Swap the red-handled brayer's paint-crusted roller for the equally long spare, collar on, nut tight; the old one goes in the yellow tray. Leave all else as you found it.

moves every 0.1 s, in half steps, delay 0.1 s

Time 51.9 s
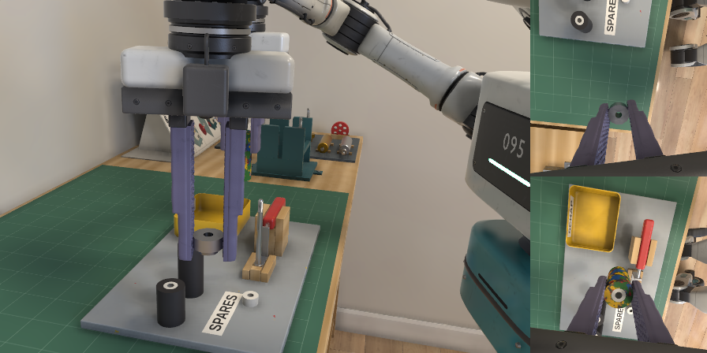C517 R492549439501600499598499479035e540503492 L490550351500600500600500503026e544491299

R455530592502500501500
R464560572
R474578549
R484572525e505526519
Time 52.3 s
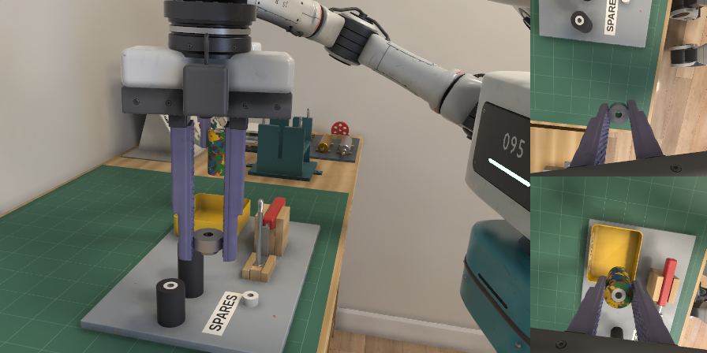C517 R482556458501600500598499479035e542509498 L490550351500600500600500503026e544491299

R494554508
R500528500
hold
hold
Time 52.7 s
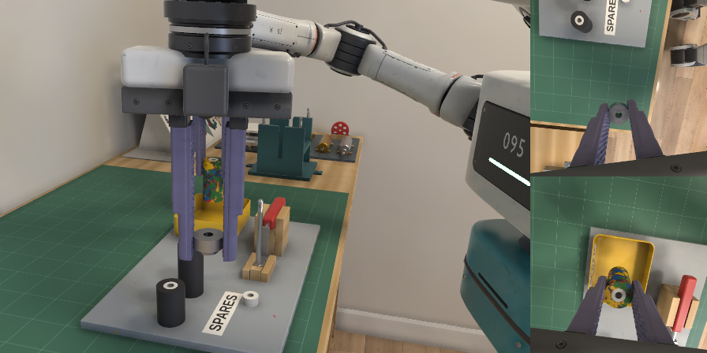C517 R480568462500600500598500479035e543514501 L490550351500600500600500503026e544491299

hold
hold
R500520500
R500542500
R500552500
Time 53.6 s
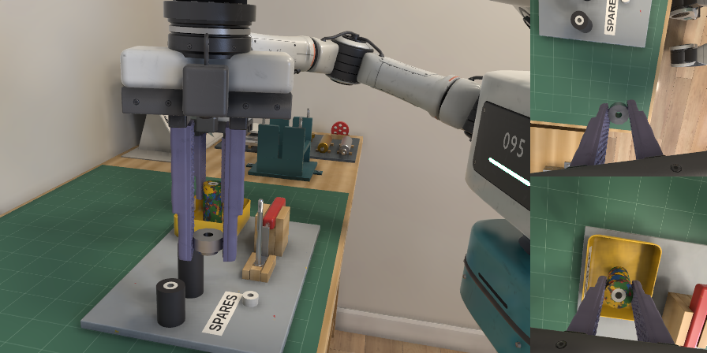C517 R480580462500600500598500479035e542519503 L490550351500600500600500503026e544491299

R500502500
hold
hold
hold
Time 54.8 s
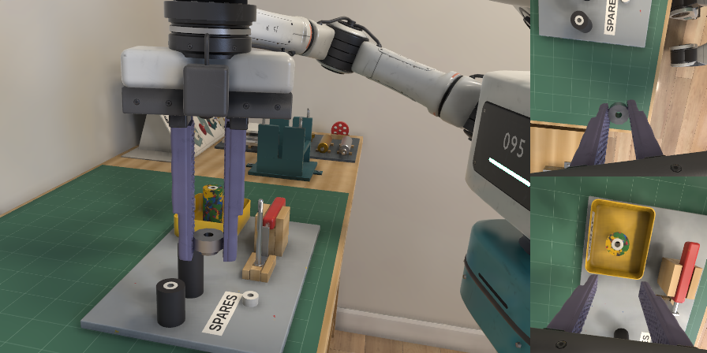C517 R479568444500600500598500479060e537512494 L490550351500600500600500503026e544491299

R495506395
R495506395
R496506397
R498506403
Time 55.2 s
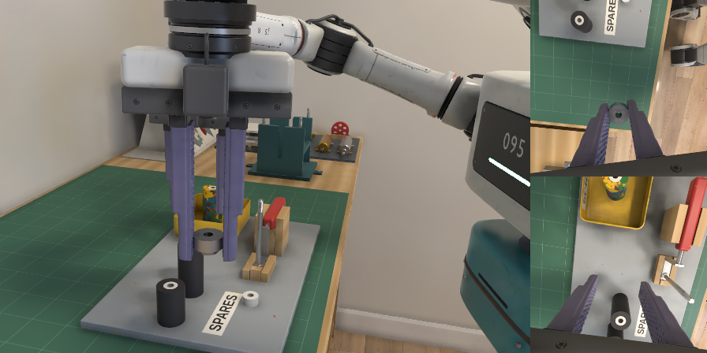C517 R478569421500600500598500478060e529511478 L490550351500600500600500503026e544491299

R497504424
R497502447
R497502474
hold
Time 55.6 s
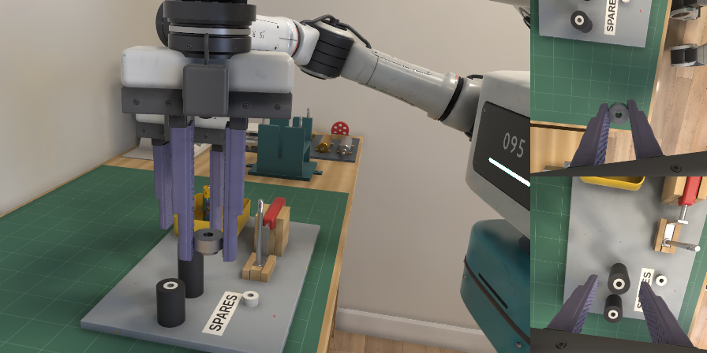C517 R478570406500600500598500479060e525511464 L490550351500600500600500503026e544491299

R500500500
hold
R500502500
R500514500e501500502
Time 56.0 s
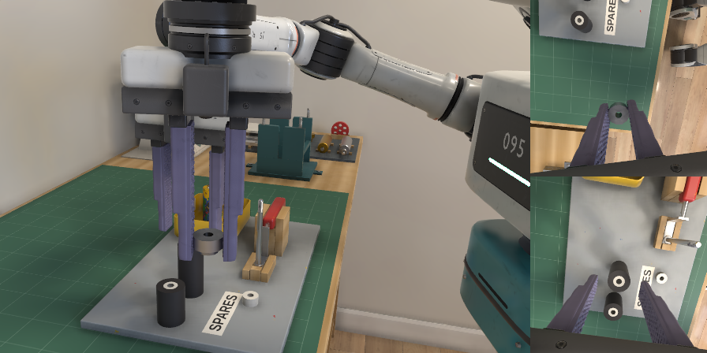C517 R478570406500600500598500479060e525512464 L490550351500600500600500503026e544491299

R502530499e499506504
R502538499
R502544501
R500540500
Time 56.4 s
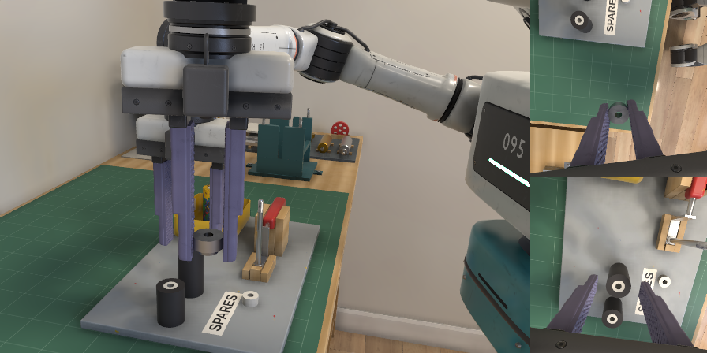C517 R478577406500600500598500479060e525513464 L490550351500600500600500503026e544491299

R500530500
R500518500
hold
R500500500
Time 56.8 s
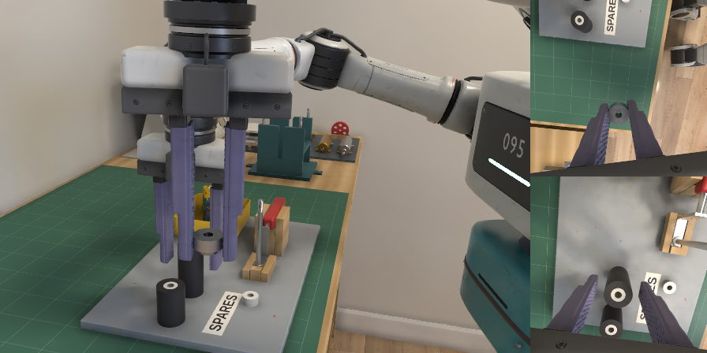C517 R478582406500600500598500479060e524516465 L490550351500600500600500503026e544491299

R500498500500500500465
hold
R500500500
hold
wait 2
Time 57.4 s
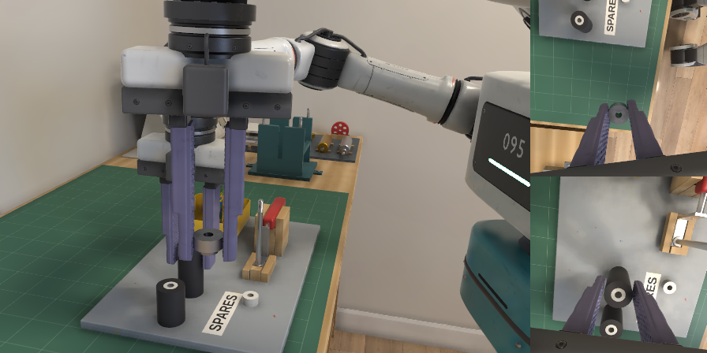C517 R478582406500600500598500479035e524516465 L490550351500600500600500503026e544491299

hold
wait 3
R500482500
R500462500
R499442498
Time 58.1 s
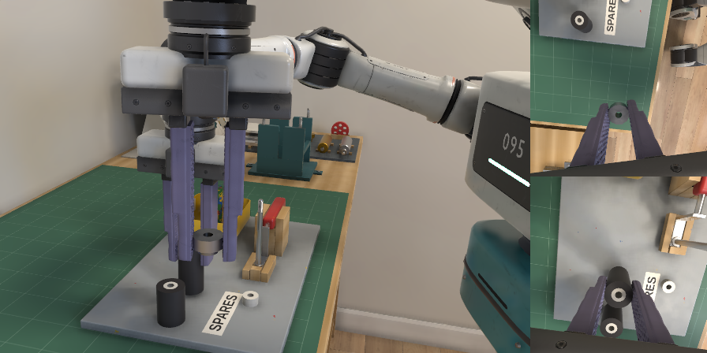C517 R478580406500600500598500479035e524516465 L490550351500600500600500503026e544491299

R502430499
R501412502
R505402505
R521408523
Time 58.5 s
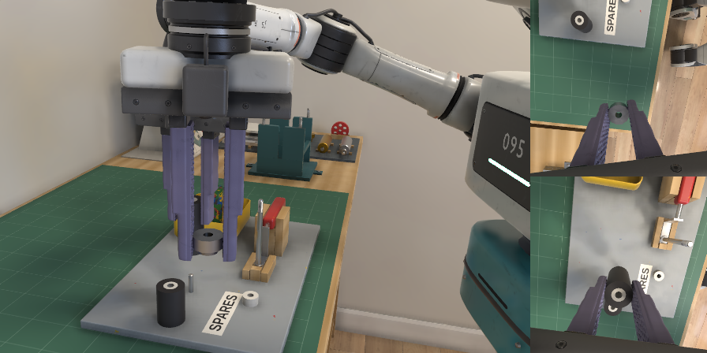C517 R478563406500600500598500479035e526509463 L490550351500600500600500503026e544491299

R539426543
R555454561
R563480568e535486586
R552494558
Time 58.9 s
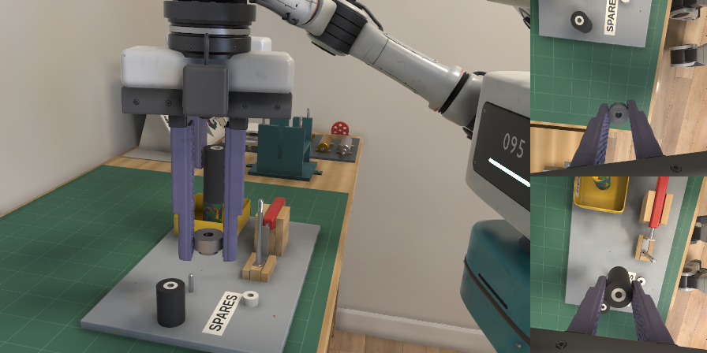C517 R488549416499600500598501479035e531502472 L490550351500600500600500503026e544491299

R536498540
R518500520
hold
hold
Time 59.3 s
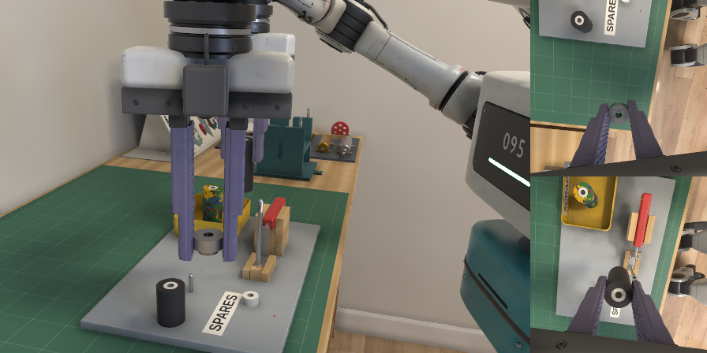C517 R494549424500600500598500479035e536501483 L490550351500600500600500503026e544491299

hold
R512502492
R525500487
R531500483
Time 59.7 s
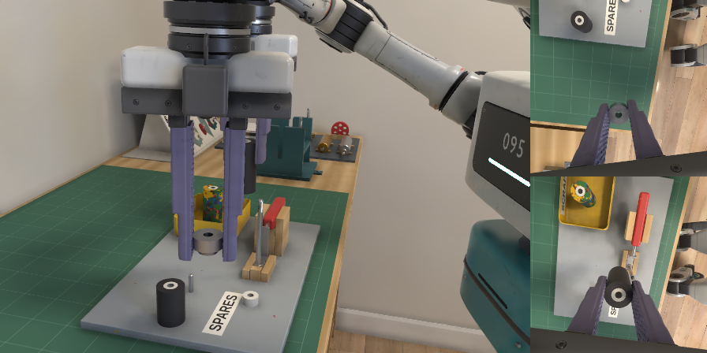C517 R496549423500600500598500479035e536501483 L490550351500600500600500503026e544491299

R529502484
R521506488
R512506492
R506506498
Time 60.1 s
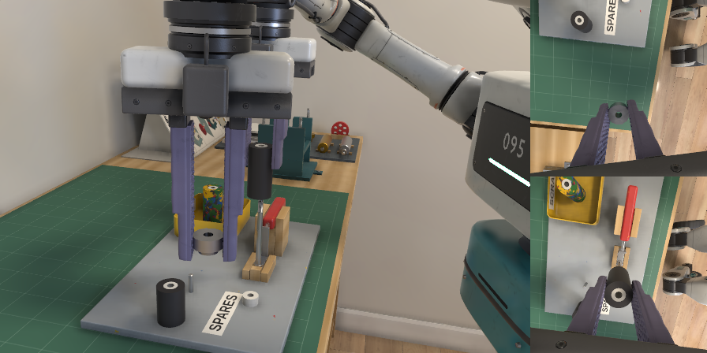C517 R501550420500600500598500479035e536501484 L490550351500600500600500503026e544491299

R502508499
R500510500
R498512501
R498510501
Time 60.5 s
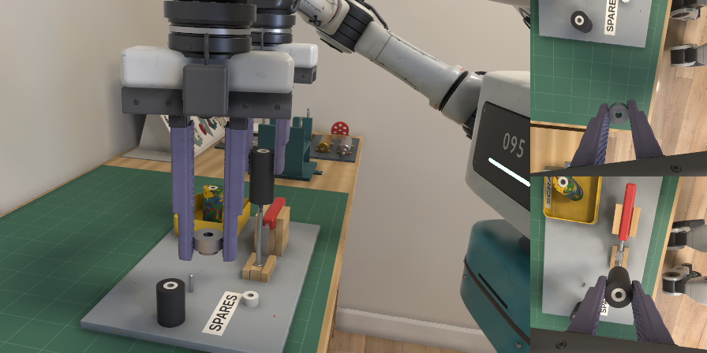C517 R502552420500600500598500479035e536501484 L490550351500600500600500503026e544491299

R500508500
hold
R500502500
hold
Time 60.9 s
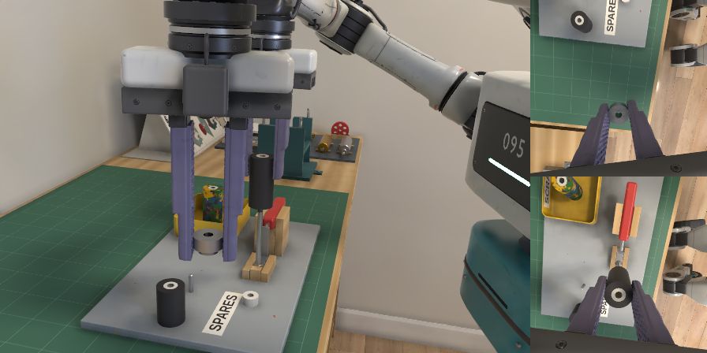C517 R502554420500600500598500479035e536502484 L490550351500600500600500503026e544491299

hold
R500516500
R500534500
R501550502
R500560500
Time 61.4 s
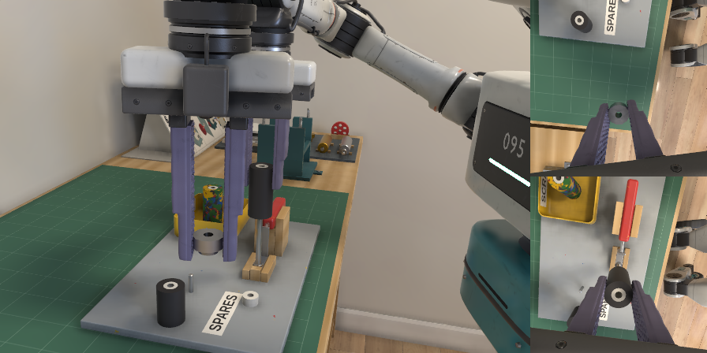C517 R502559420500600500598500479035e536504485 L490550351500600500600500503026e544491299

R500562500e496520509
R500560500
R502550499
R500540500
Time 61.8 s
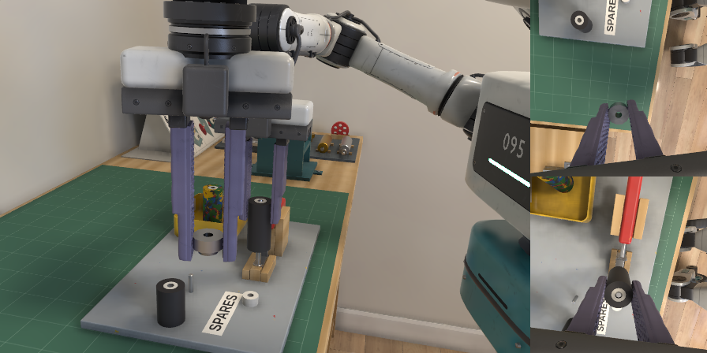C517 R502572420500600500598500479035e534509487 L490550351500600500600500503026e544491299

R500526500
R500518500500500500525
R500510500
hold
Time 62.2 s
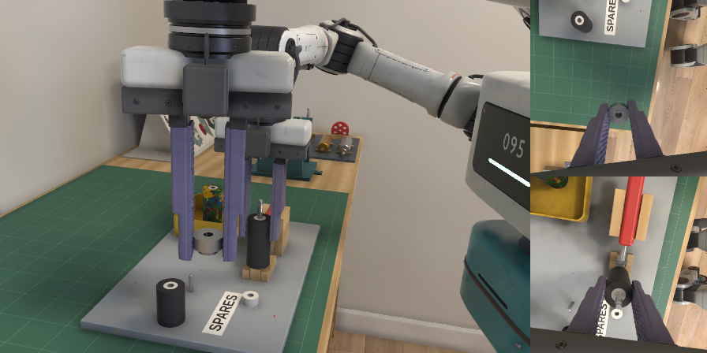C517 R502577420500600500598500479035e534512488 L490550351500600500600500503026e544491299

hold
hold
hold
hold
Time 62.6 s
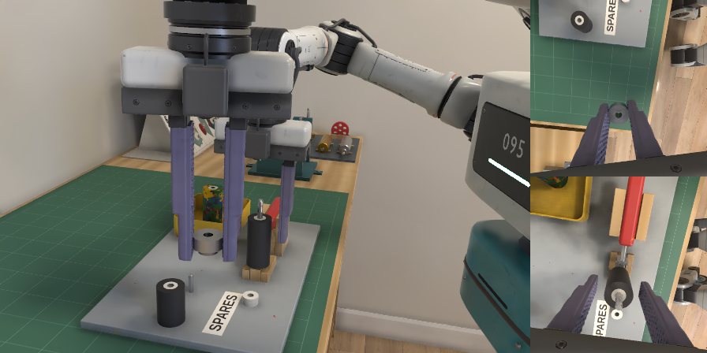C517 R502578420500600500598500479060e533512488 L490550351500600500600500503026e544491299

hold
R498498484
R493496467
R491498444
R490504428500500500493
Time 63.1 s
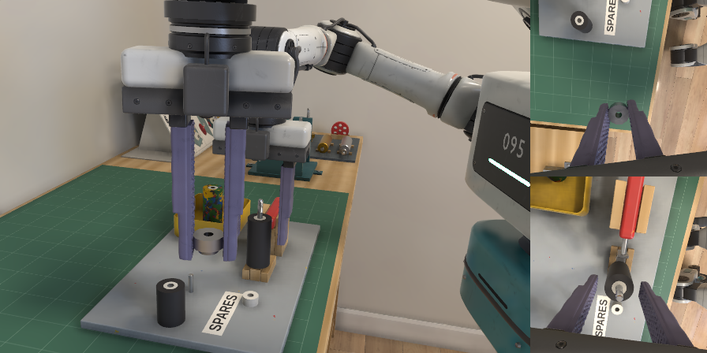C517 R501577416500600500598500479060e532512485 L490550351500600500600500503026e544491299

R493520429
R498536440500500500486
R500540465
R499534488499500502500
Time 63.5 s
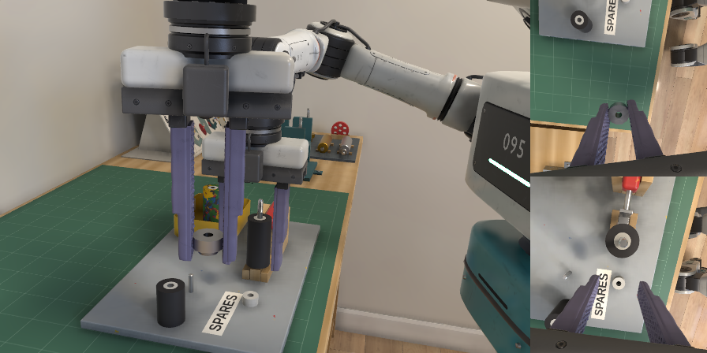C517 R500581402501600501598499479046e526513471 L490550351500600500600500503026e544491299

R500520500
hold
hold
hold
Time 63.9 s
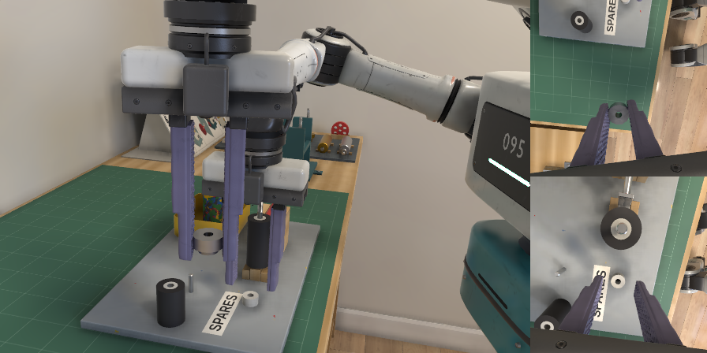C517 R500586400500600500598500479046e526515471 L490550351500600500600500503026e544491299

R498514501
R498528501
R500532500
R500528500e498506499
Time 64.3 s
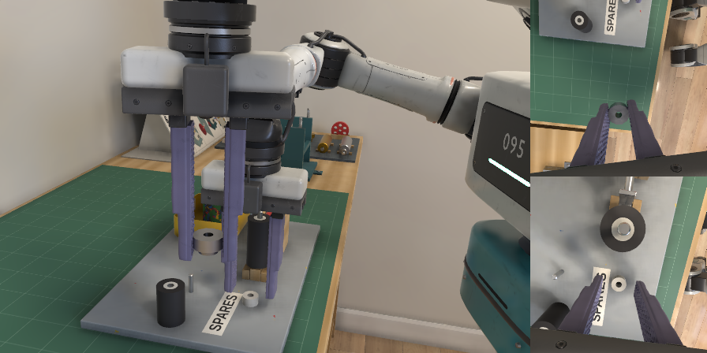C517 R499590400500600500598500479046e525517471 L490550351500600500600500503026e544491299

R500518500
hold
hold
R500498500500500500466
hold
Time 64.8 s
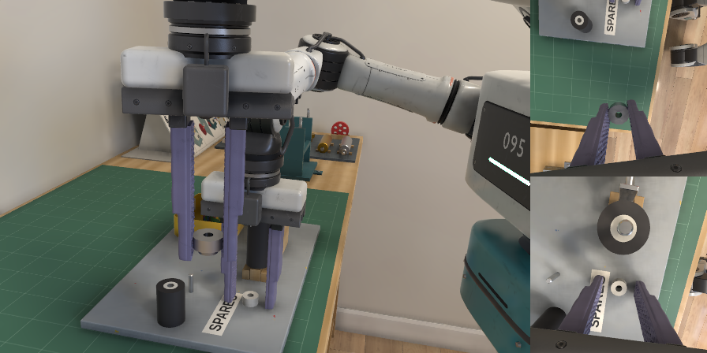C517 R499593400500600500598500479046e525518470 L490550351500600500600500503026e544491299

R500500500
hold
hold
hold
hold
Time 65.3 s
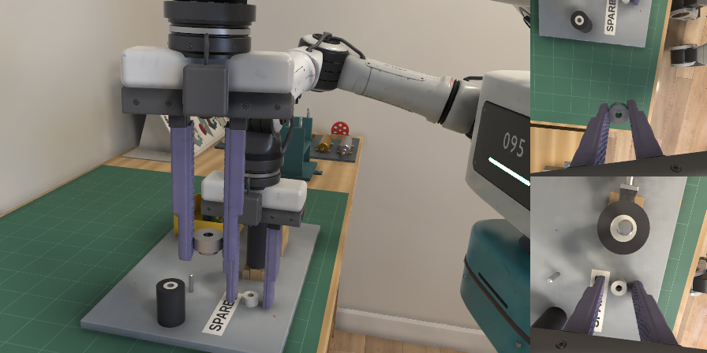C517 R499593400500600500598500479029e525518470 L490550351500600500600500503026e544491299

hold
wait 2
R500480500
R500456500
R500430500
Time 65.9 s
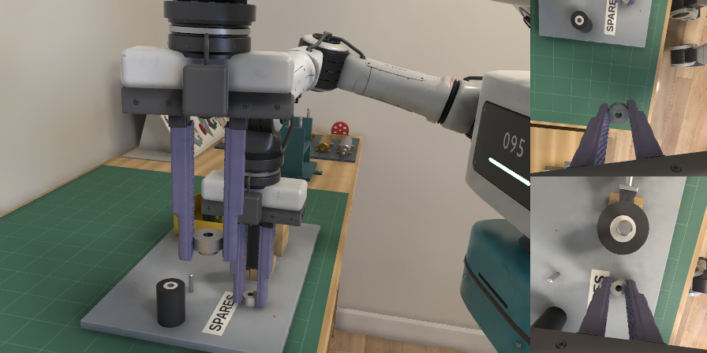C517 R499592400500600500598500479021e525517471 L490550351500600500600500503026e544491299

R500412500
R500402500
R502404506
R500418529
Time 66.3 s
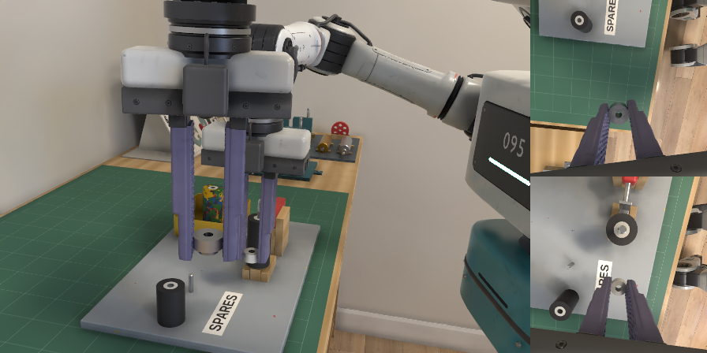C517 R499574400500600500598500479021e527509470 L490550351500600500600500503026e544491299

R501438554
R502466558
R502490545
R500500523
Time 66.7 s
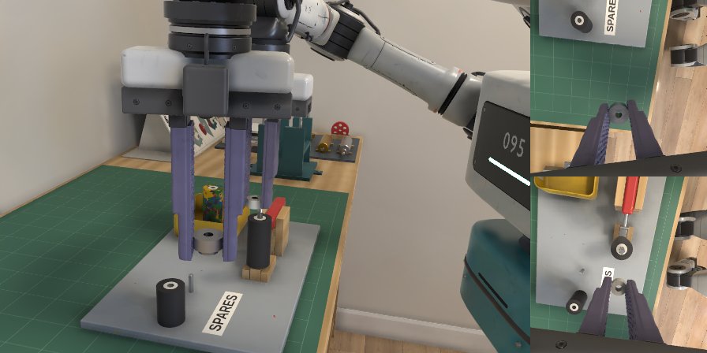C517 R500560409499600500598500479021e531504477 L490550351500600500600500503026e544491299

R500502506
hold
hold
R503500512e507496510
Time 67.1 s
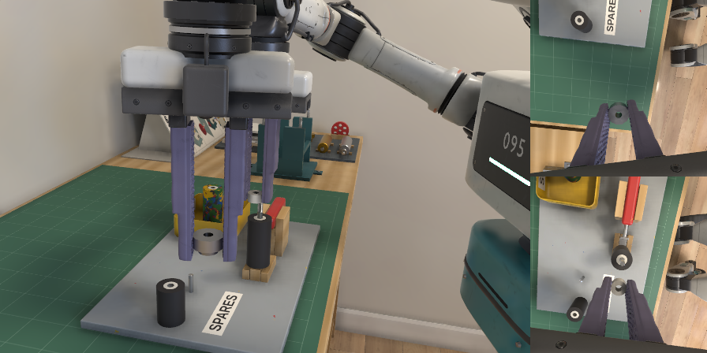C517 R500560412500600500598500479021e532505479 L490550351500600500600500503026e544491299

R505500524e512496521
R507500531
R508504529
R506504521
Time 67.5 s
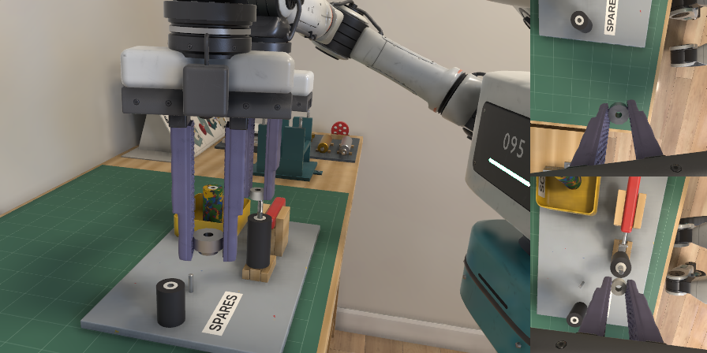C517 R501560417500600500598500479021e534505483 L490550351500600500600500503026e544491299

R503506512
R502508506
R501508502
R500510500
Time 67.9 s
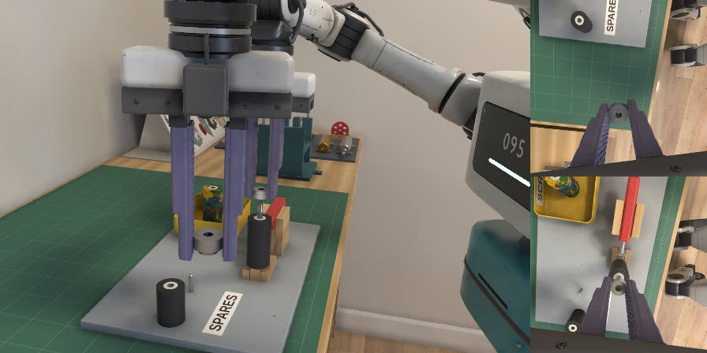C517 R502561420500600500598500479021e535506486 L490550351500600500600500503026e544491299

R500512500
R500510500
R500508500
R500506500
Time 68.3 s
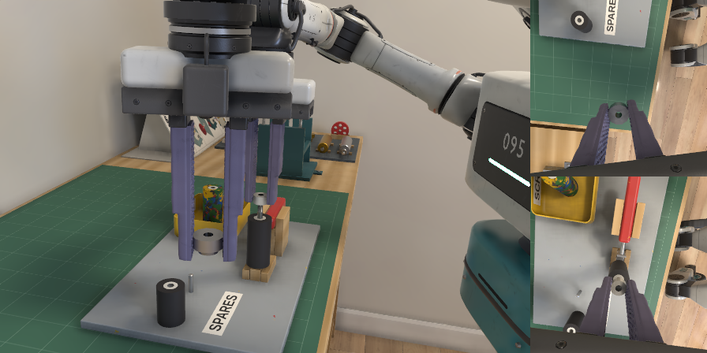C517 R502563420500600500598500479021e535507486 L490550351500600500600500503026e544491299

hold
hold
hold
R500510500
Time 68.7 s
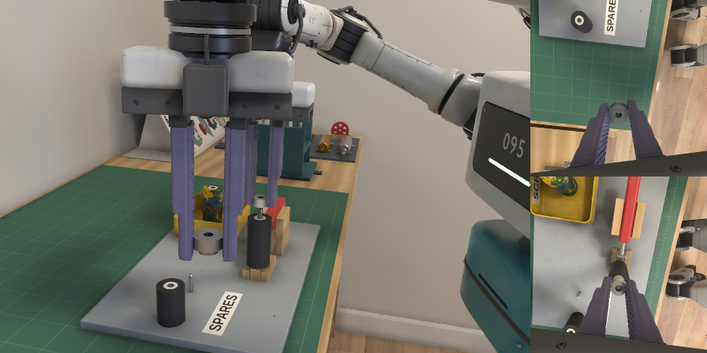C517 R502564420500600500598500479021e535507486 L490550351500600500600500503026e544491299

R500520500
R500524500
R500522500500500500523
R500514500
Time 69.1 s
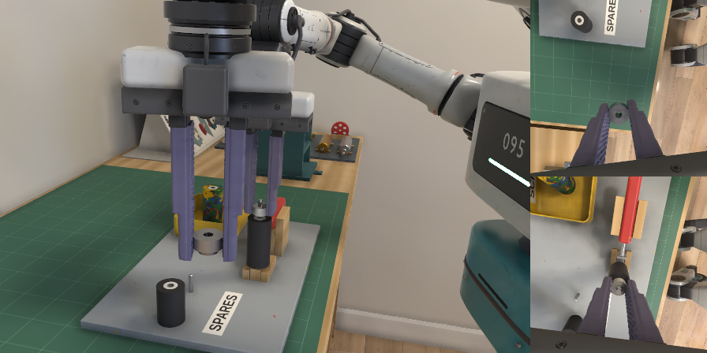C517 R502568420500600500598500479021e534508487 L490550351500600500600500503026e544491299

hold
hold
hold
hold
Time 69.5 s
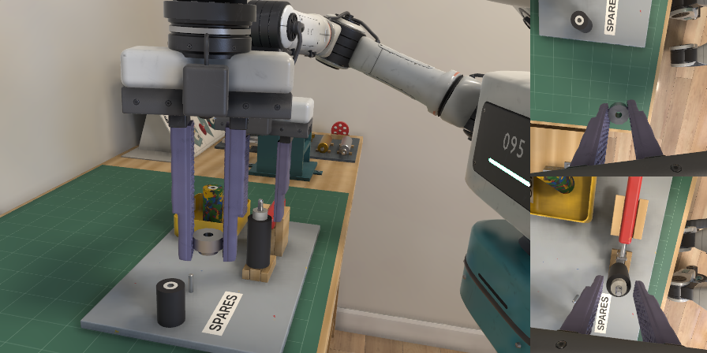C517 R502570420500600500598500479044e534509487 L490550351500600500600500503026e544491299

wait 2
R501478502
R501458510
R508456543
R513464577 L501500504
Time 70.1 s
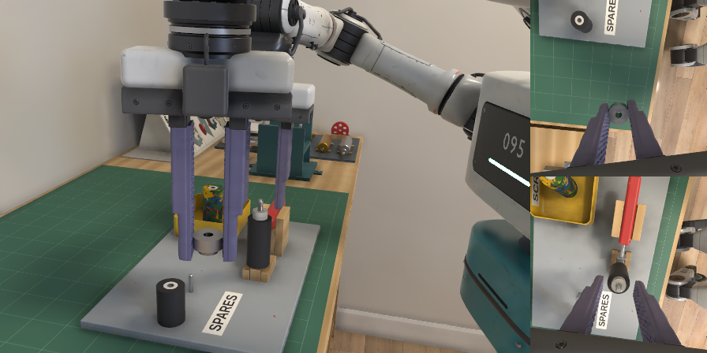C517 R502564422500600500598500479044e535508487 L490550351500600500600500503026e544491299

R518472599e551502571 L504502520
R519480605e556508572 L507506540
R519484605e556514565 L512512563
R517484603e556518559 L517516582
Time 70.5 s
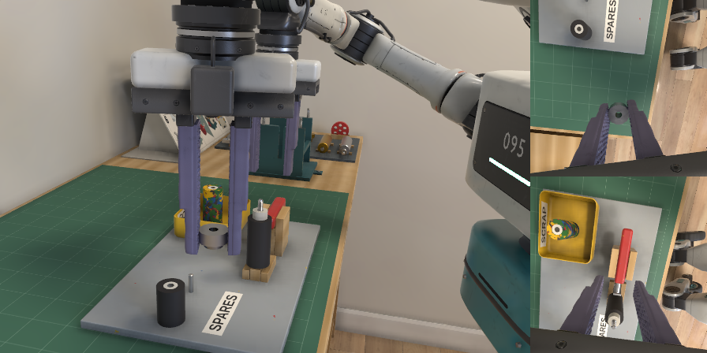C517 R506558443499600500598500479044e545508502 L491551357500600500600500503026e543491301

R517482605e559518554 L518518593
R519482605 L518518595
R519484605 L519518596
R517484603 L519518596
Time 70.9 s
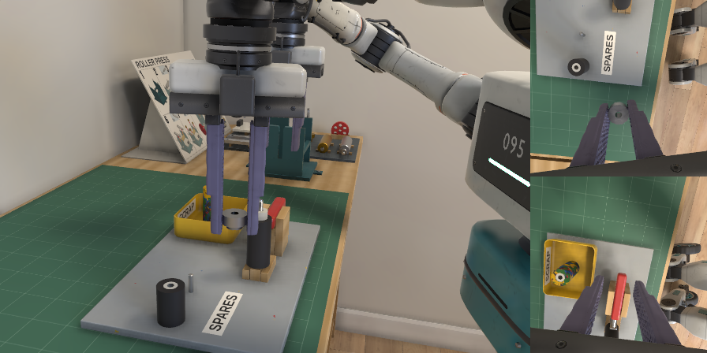C517 R510554466499600500598500479044e559513514 L495555377500600499600500503026e539490314

R517484603 L516518595
R518484599e551510525 L518516595
R515486577e544496517 L518516593
R510490551e531488508 L516516587
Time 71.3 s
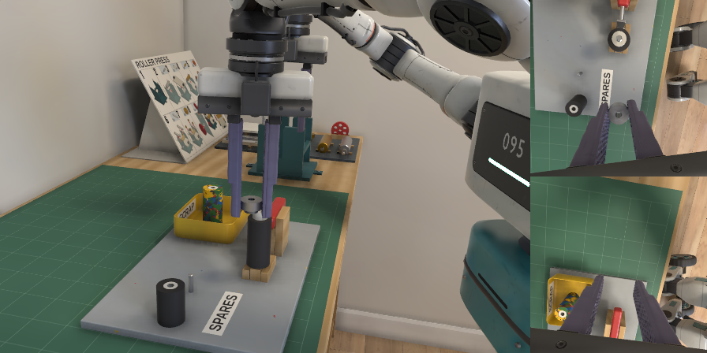C517 R513551487500600499598500479044e570517521 L499559398500600499600500503026e536491330

R503496526 L513514567
L509510545
L505504524
hold
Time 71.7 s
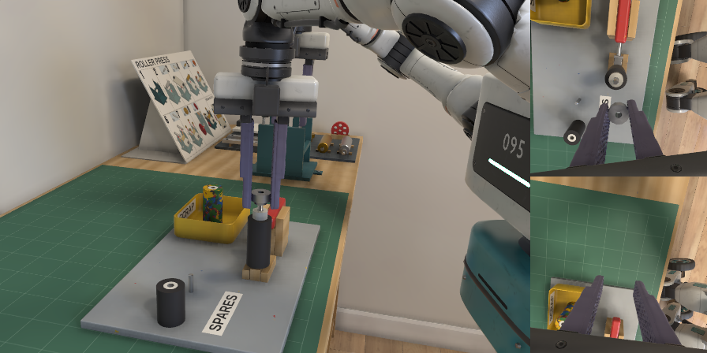C517 R514550492500600500598500479044e575516523 L502562411500600499600500503026e536493343

R500500500
hold
L499500502
L499500513
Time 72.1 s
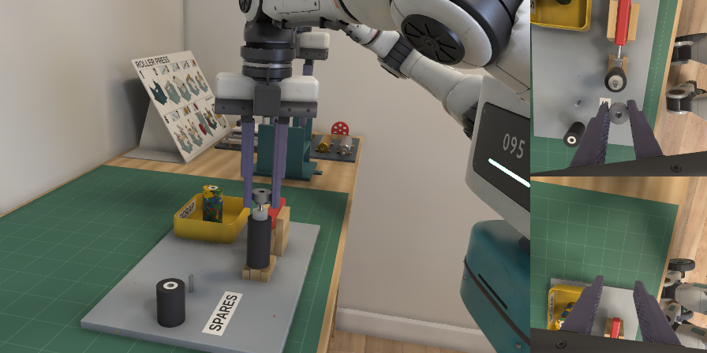C517 R514550492500600500598500479044e574516523 L502562411500600500600500503026e536493344

L499500525
L499502534
L501504533
L500504523
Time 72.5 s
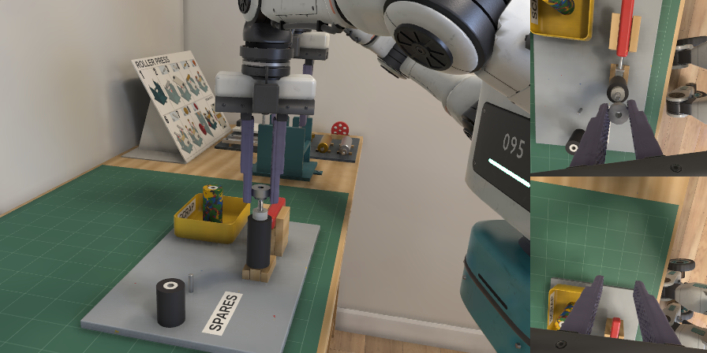C517 R514550492500600500598500479044e574516523 L502562417500600500600500503026e536495349

L499504513
L498506507
L499508502
L500510500
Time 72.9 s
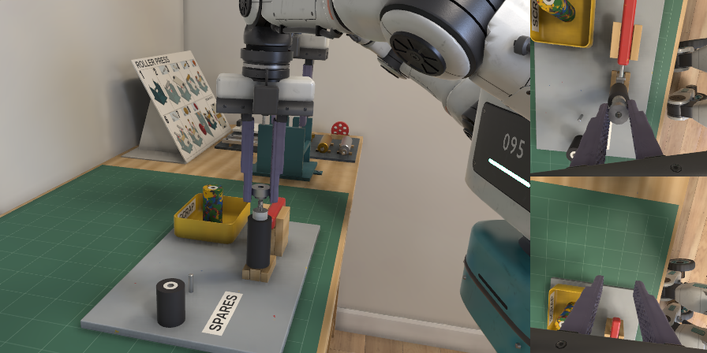C517 R514550492500600500598500479044e574516523 L502563419500600500600500503026e536496353

L501510498
L499510498
L500510500
L500510500
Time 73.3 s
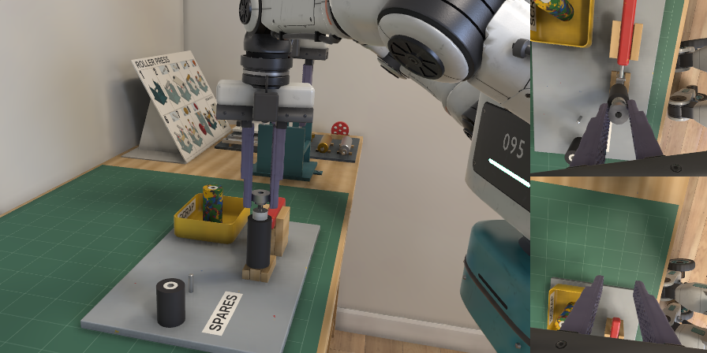C517 R514550492500600500598500479044e574516523 L502565419500600500600500503026e536497352

L500508500
L500506500
hold
hold
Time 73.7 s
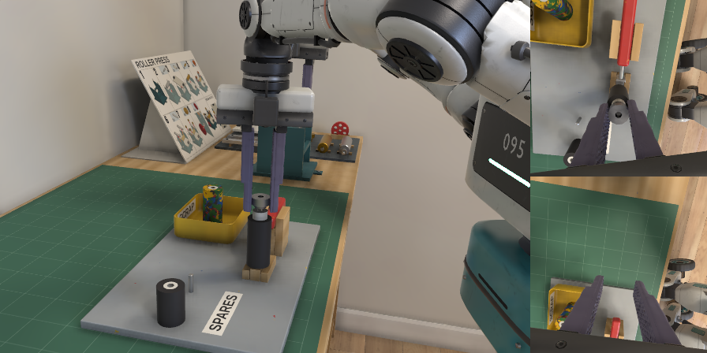C517 R514550492500600500598500479044e574516523 L502567419500600500600500503026e536497352

hold
L499502498500544500500
L499502498500590500500
L499502498500606500500
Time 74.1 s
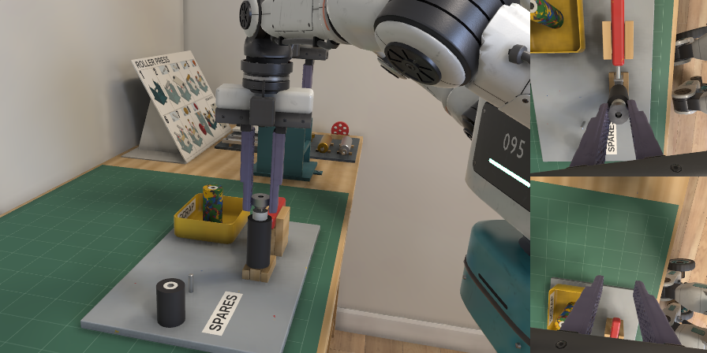C517 R514550492500600500598500479044e574516523 L502567419500600500598500481026e535498352

L500502500500608500500
L500502500500608500500
L500502500500606500500
L499502498500606500500
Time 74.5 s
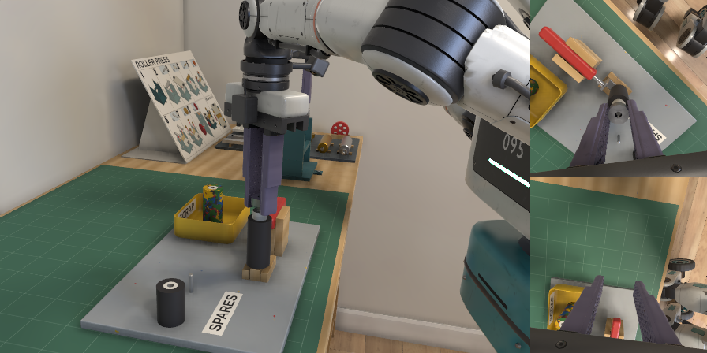C517 R514550492500600500598500479044e574516523 L502567419500600500554500416026e533502351

L499502498500608500500
L499502498500608500500
L499502498498606501500
L499502498498606501500
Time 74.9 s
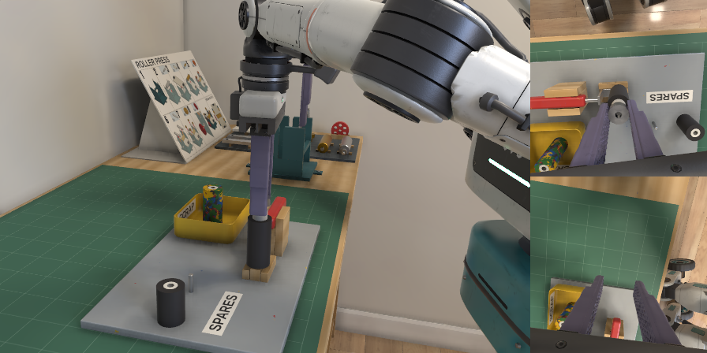C517 R514550492500600500598500479044e574516523 L502567419500600501477501403026e531505350

L499502498498608501500
L499502498500608500500
L499502498500606500500
L499502498498606501500
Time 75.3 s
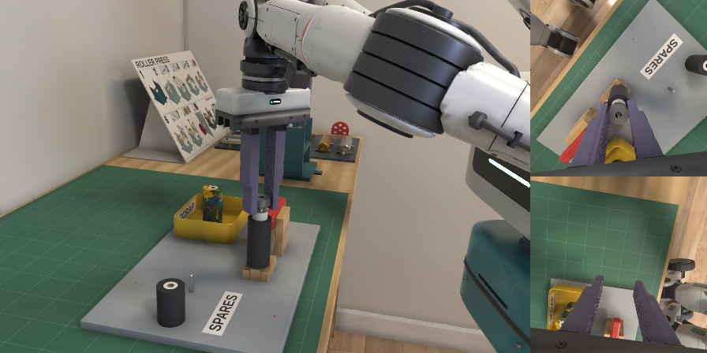C517 R514550492500600500598500479044e574516523 L502567420500600501414501449026e529508350

L499502498498606501500
L499502498500606500500
L499502498500608500500
L499502498499608502500
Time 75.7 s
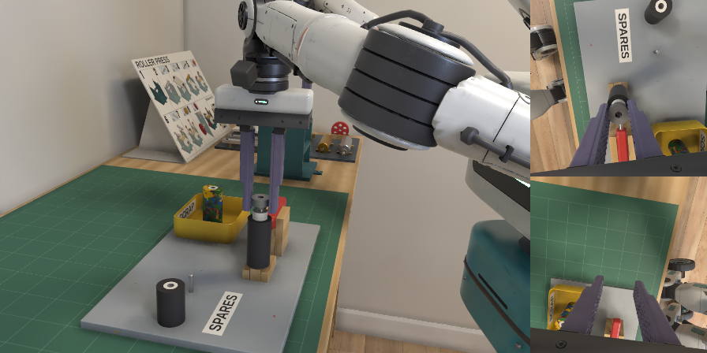C517 R514550492500600500598500479044e574516523 L502567419501600501404500527026e529511350

L500504500499606502500
L498504501498606501500
L498502499500608500500
L499504498500608500500
